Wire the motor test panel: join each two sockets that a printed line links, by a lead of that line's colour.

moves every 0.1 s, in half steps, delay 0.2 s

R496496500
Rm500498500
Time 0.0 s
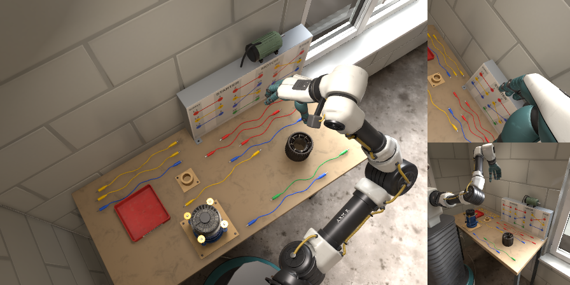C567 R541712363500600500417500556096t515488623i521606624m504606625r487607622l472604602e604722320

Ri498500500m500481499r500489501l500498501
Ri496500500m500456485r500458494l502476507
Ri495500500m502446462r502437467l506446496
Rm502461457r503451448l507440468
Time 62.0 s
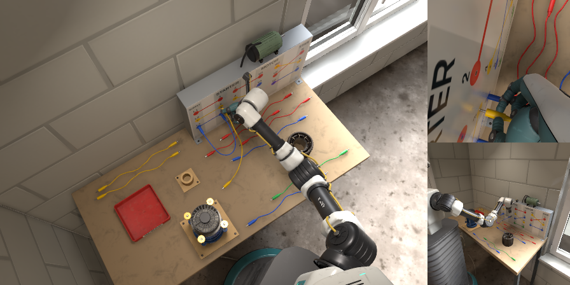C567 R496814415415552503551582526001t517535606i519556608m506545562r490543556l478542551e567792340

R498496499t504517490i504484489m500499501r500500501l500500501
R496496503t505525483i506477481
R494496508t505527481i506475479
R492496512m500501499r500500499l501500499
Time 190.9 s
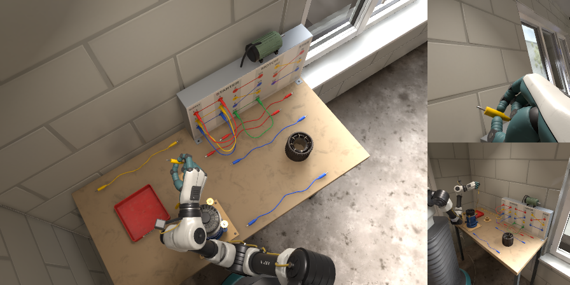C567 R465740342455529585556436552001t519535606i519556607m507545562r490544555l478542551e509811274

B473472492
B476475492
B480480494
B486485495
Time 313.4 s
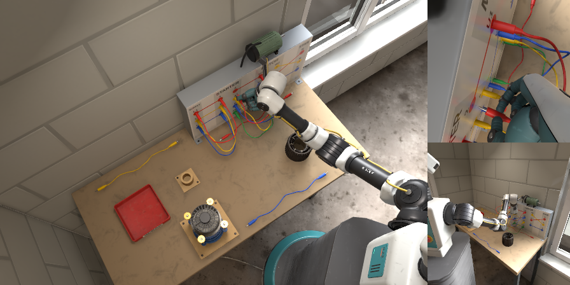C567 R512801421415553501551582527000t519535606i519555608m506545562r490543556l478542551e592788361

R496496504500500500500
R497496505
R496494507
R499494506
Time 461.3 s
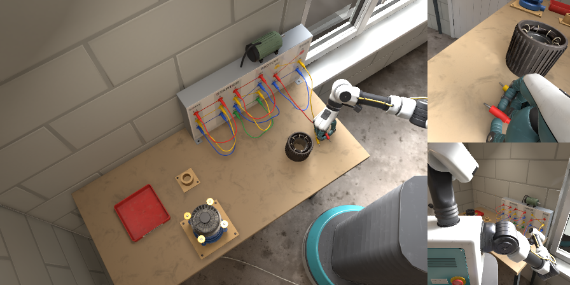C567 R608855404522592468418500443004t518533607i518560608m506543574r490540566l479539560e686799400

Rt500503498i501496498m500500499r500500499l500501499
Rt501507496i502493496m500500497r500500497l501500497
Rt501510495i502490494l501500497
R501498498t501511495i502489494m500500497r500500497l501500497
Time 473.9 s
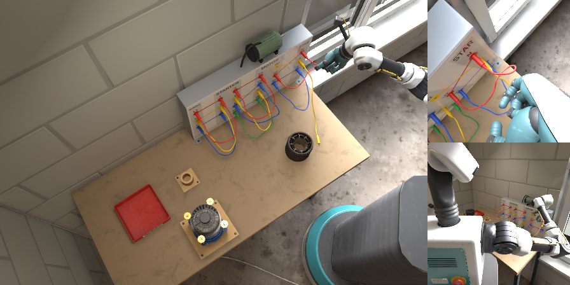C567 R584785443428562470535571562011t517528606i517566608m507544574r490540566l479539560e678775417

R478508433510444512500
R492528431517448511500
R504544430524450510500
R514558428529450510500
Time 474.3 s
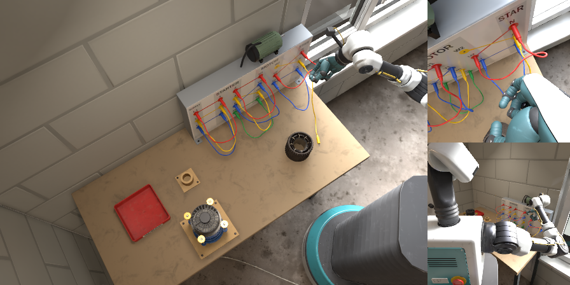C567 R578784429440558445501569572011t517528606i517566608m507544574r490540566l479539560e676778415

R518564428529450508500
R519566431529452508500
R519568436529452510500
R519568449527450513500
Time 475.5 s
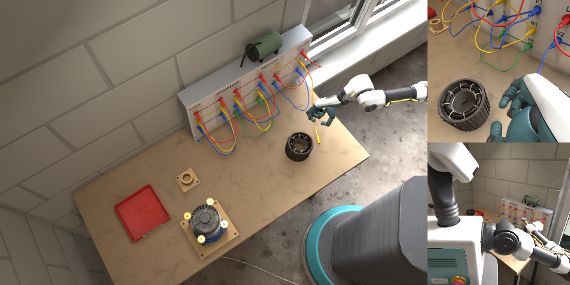C567 R592825405484580443413516547011t517528606i517566608m507544574r490540566l479539560e702780412

R516564499509468513500
R512558495504480509500
R506550492
R503536490499498502500
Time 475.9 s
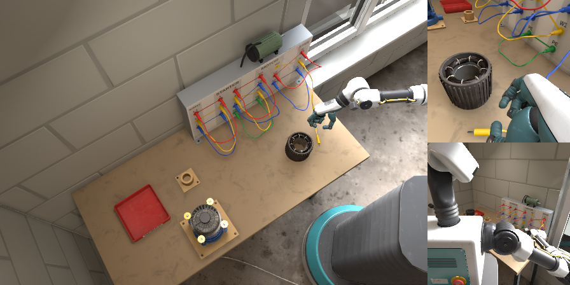C567 R596839406490584447402502521011t517528606i517566608m507544574r490540566l479539560e703786409

R501520494498502499500
R500508496
hold
R498498499500500500500
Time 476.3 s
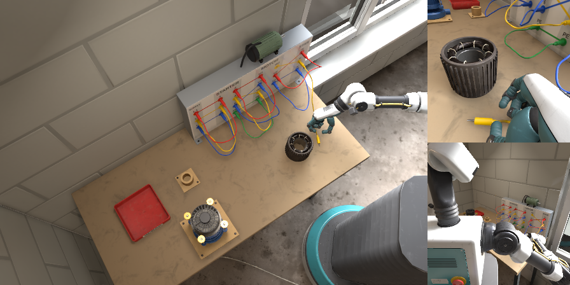C567 R597847405490584446402500518011t517528606i517566608m507544574r490540566l479539560e702792404

hold
hold
R499500493502496501500
R500504487504492500500
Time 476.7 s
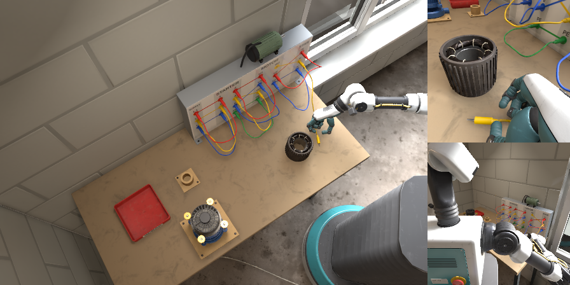C567 R597848405490584446402500518011t517528606i517566608m507544574r490540566l479539560e701793404

R499512479505488498500
R496520476507486499500
R497524479507486499500
R498524481505490498500
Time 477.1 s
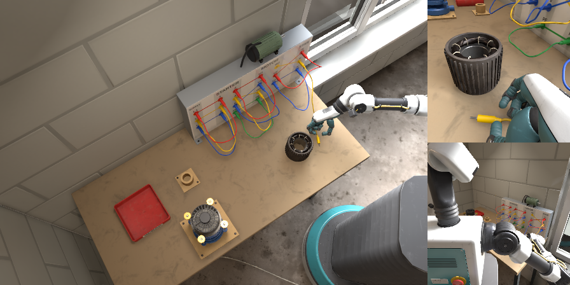C567 R597849403493585448401500514011t517528606i517566608m507544574r490540566l479539560e700795402

R499518488503494499500
R501512494
hold
hold
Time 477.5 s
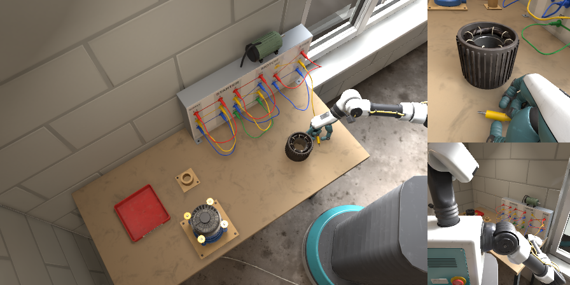C567 R597855400497587450400500506011t517528606i517566608m507544574r490540566l479539560e698800397

hold
Rt500504500i501495500
hold
hold
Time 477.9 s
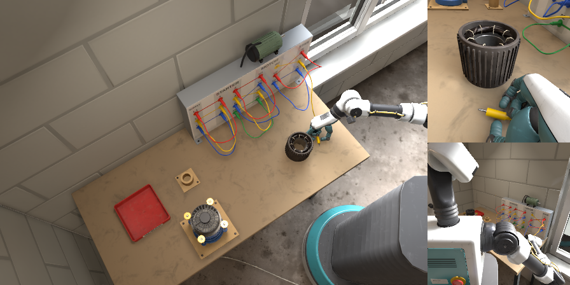C567 R597855400497587451400500506011t518529606i517566607m507544574r490540566l479539560e697801397

Rt499503500i500496500
Ri500496501
Ri500496501
Rt500503500i501495500
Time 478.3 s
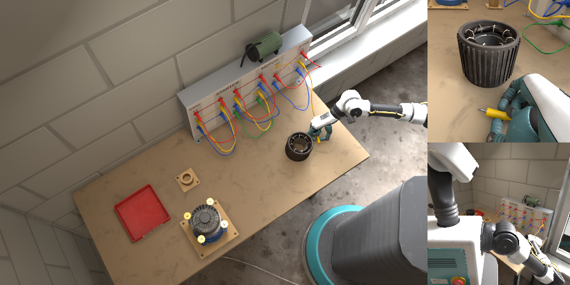C567 R597855400497587451400500506005t518533606i518560607m507544574r490540566l479539560e698801397

Rt500501500i500497499l500500499
Rt501507497i501493496m500500498r500500497l500500498
Rt501511495i502489494m500500497l501500497
Rt501512494i502489494m500500497r500500497
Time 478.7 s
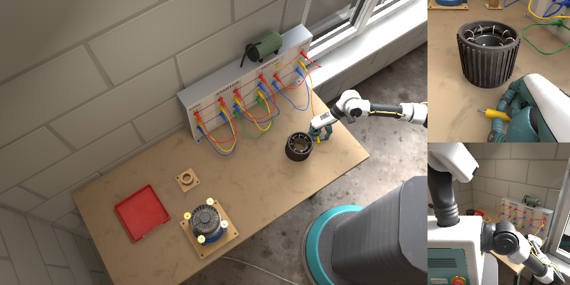C567 R597855400497587451400500506002t518534606i519557608m507544574r490540566l479539560e697800397

R499492497m500500497r500500497l501500497
R498480499500504500500m500500497r500500497
R496464503496510498500t501510495i502491495m500500497r500500497l500500498
R495452506493520496500t500506497i501494497m500500497r500500497l500500498
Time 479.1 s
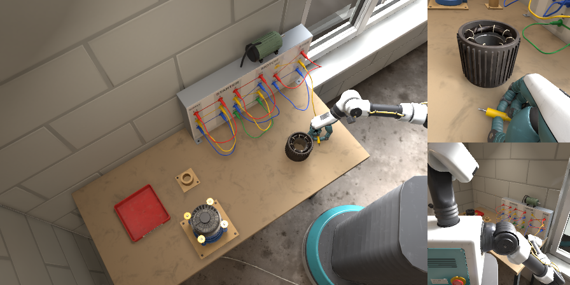C567 R597855400497587451400500506000t518535606i519556607m507544570r490540562l479539557e698800397

R490446511487532494500t500505498i501495498m500500497l500501498
R486444515486544493500m500500497r500501497l500501498
R484446519482550491500m500500497l500501498
R483448521481552493500m500501498
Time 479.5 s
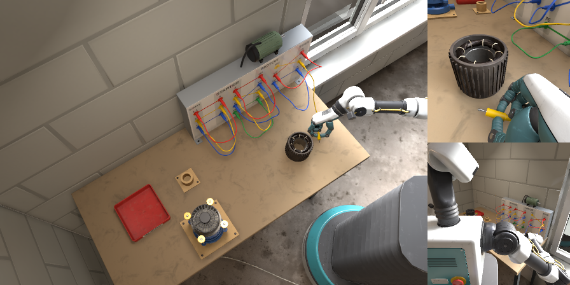C567 R596847402492585447402503519000t518535606i519556608m507544566r490540559l479539554e701795402

R483450521479554492500
R481450520480556490500m500501499r500502499l500501499
R480448517480556490500i501494497
R479442514479556492500t501507497i501493496l500501499
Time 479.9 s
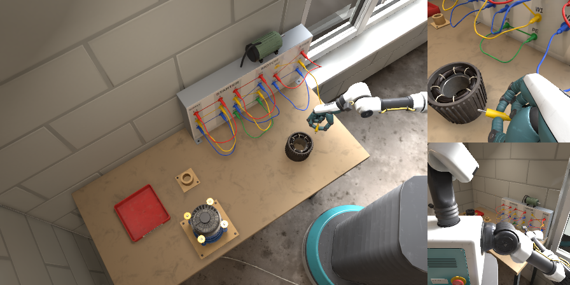C567 R592836406477578442415513552001t518535606i519556608m507545563r490541557l479540552e704789406

R479434510479554494500t501509496i501492495
R477426506478554495500t501510495i502491495r499501500
R477418502478554495500t501511494i502490494
R476414499477556497500t501512494i502489493
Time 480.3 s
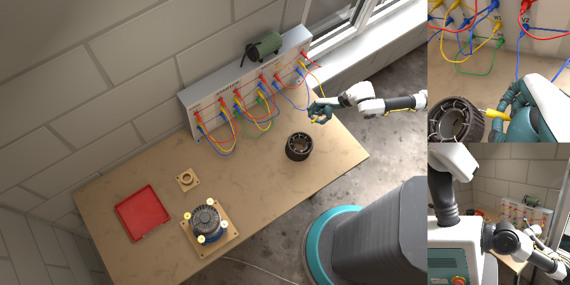C567 R588824409459572444442527577001t518535606i519556608m507545563r490543556l478542551e703787408

R476414499477556497500
R473418500477554497500
R472428506477552497500
R470442516475552496500
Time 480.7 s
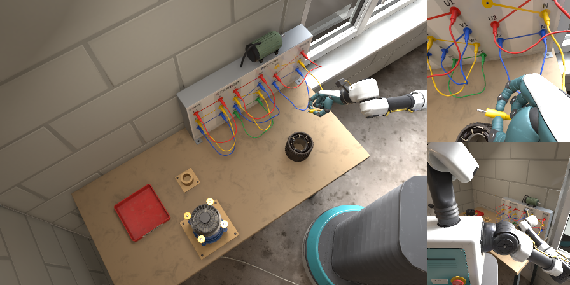C567 R582807411440565453476541588000t517535606i522556607m507545563r490543556l478542551e696790407

R467464530472552497500
R464482540471552499500
R464494549471550499500t504510495i498491496
R466498554470548501500t504511494i498490495
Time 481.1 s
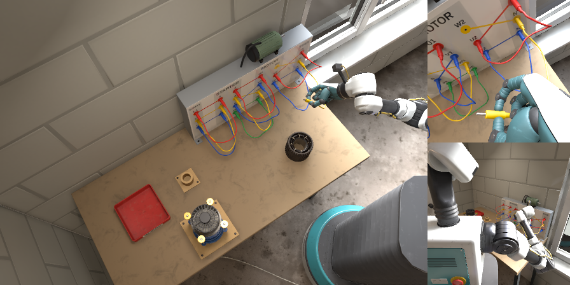C567 R576795415426559467508557582000t516535606i523555607m507545563r490543556l478542551e675799399

R465498556470550501500t503508496i497493497
R466498554470550501500t503505497i497495497r500500499
R465498552471546499500t503506497
R467502553475542501500t502508496
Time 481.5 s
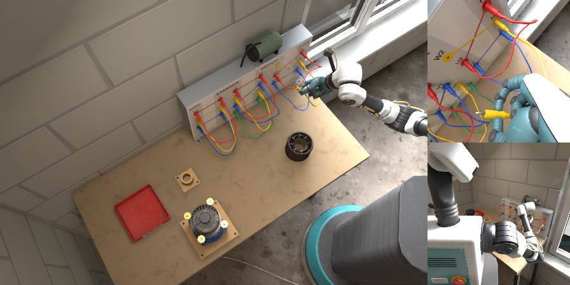C567 R568795427417553483534572560000t517535606i522555608m507545563r490543556l478542551e660799396

R468506551480532499500t501507497i500495498
R470510550487522500500t501508496i501494497
R476512544493512501500t501509496i502493496
R480516535496504500500t501509495i502491494
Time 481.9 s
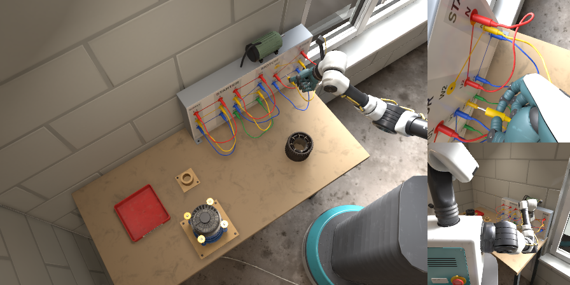C567 R561796439415552497548581534001t519535606i519556608m507545563r490543555l478542550e648793394

R487510525t500510495i501490493
R493504514t500511494i501489493
R497500505t500509496i502491495
Rt500506498i501494497
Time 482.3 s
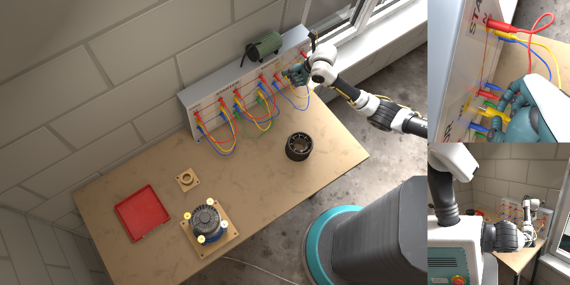C567 R556800447415552499550582528000t520535606i518556608m507545563r490543555l478542550e642788394

Rt500504498i501495497
R502496496500502500500
hold
hold
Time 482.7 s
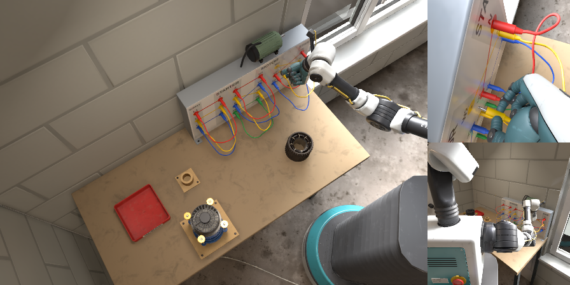C567 R555800448415552499550582528000t519535606i518556608m507545563r490543555l478542550e641788394

hold
R500492500502498501500
R496490503504496502500
R496492504
R497496505
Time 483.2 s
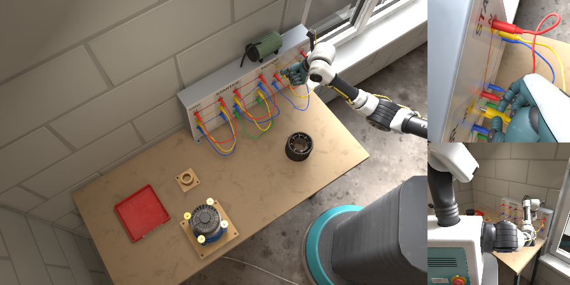C567 R555800448414552499550582528001t519535606i519556608m507545563r490543555l478542550e641788394

R497496505
R496494507
R499494506
R500494504
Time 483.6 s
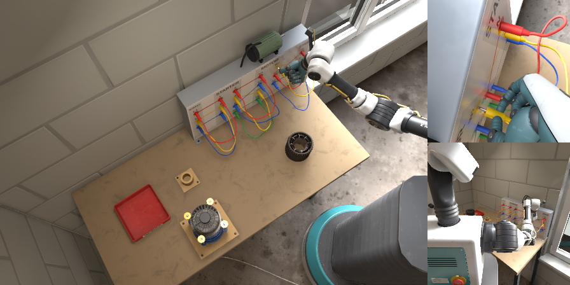C567 R554800450414552499549582529001t519535606i519556608m507545563r490543555l478542550e640786395

hold
R502494501t500505498i501494496
Rt500506498i501493496
Rt500508497i502492495
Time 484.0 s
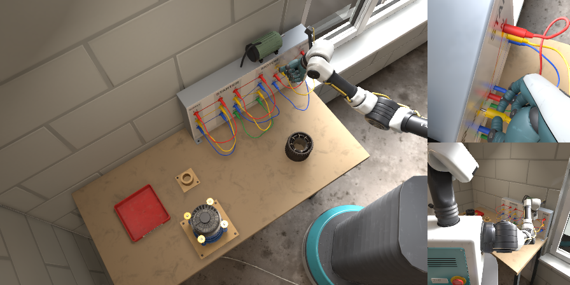C567 R554799451414552499549582529001t519535606i519556608m507545563r490543555l478542550e639785395

Rt501509496i502491495
Rt501510495i502490494
Rt501511495i502489493
hold
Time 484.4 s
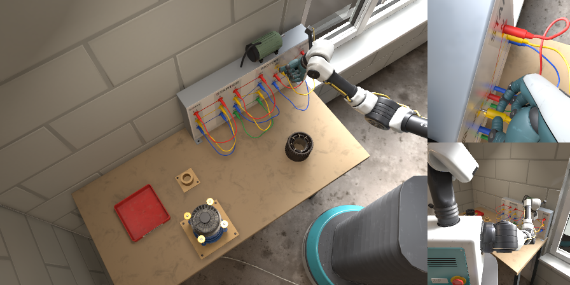C567 R554799451414552499549582529000t518535606i519556608m507545563r490543555l478542550e639785395

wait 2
R500496500500502500500t502514493i503486491r500500501l500500501
R498496504500504500500t503522486i505479484m500500501
R494496508t504526481i506475479
R492494512t504526481
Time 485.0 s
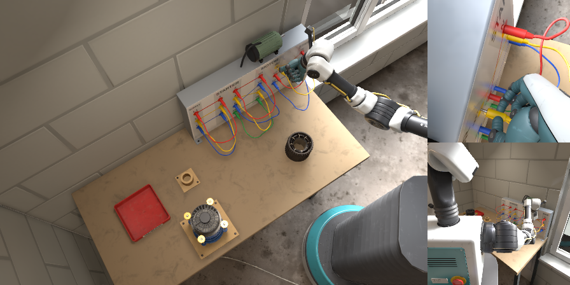C567 R554799451414552500549582529000t518535606i519556608m507545563r490543556l478542551e639785395

R492494516t504527481i506474478m500500499r500500499
R492494516i507474478
R490492520
R488492519
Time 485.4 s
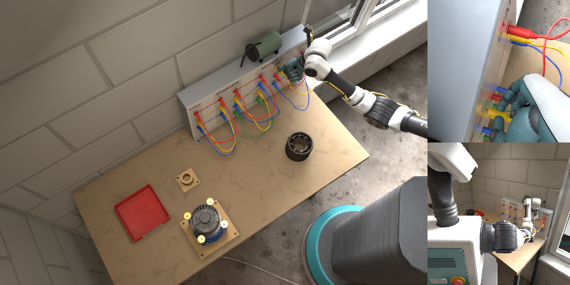C567 R552799453414552500550582528000t516537606i518557608m507545563r490543556l478542551e637783395

R489494517
R495494511
R498496504
R503498499
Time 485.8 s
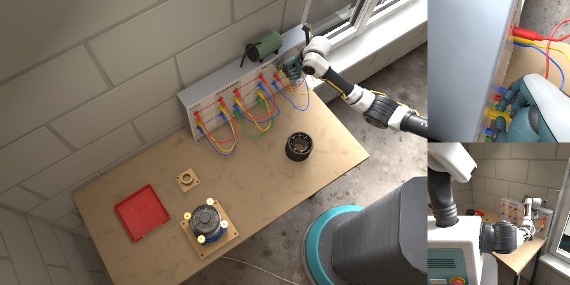C567 R552799454415552500550582528000t514537605i518557609m507545562r490543556l478542551e635781395

R504498497
hold
hold
Rt505521486i505479484
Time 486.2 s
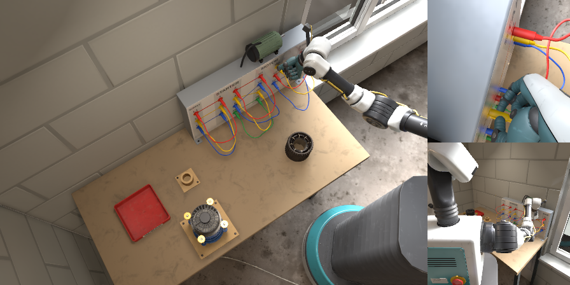C567 R552799454414551501549582528000t515537606i518557609m507545562r490543556l478542551e636782395

R504498497t502508496i502492496
R504498496t500499500i500501500
Rt499497500i499503500
R503498495t500495500i499505500
Rt501491501i499509499m500499505r500498504l501498502
Rt502491501i499506499m500498507r500499504l500499503
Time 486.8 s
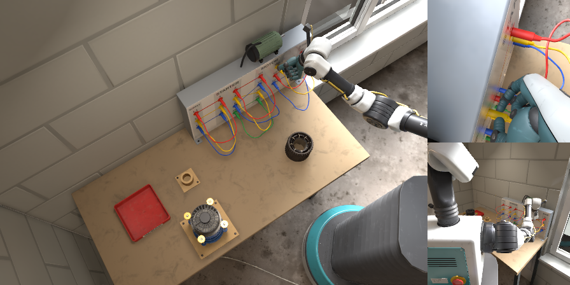C567 R552799454414551501550582529002t515535606i518558609m507545562r490543556l478542551e637783395

Rt502497500m500499508r500498507l501498506
Rm499500506
Rt501502500m499500504r500501503l500500503
Rm500500503r500500502l500500502
